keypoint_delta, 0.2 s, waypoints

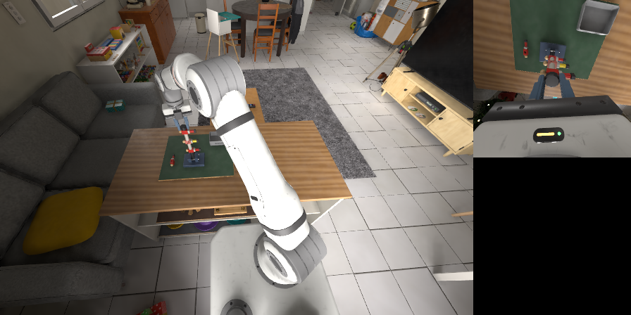R -249 540 591, 0 100 0, 95 0 30, 28. Base. Camera 1580, 0 80 60, 100 0 0

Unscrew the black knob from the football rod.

R501500500508500500488501501 B500500500
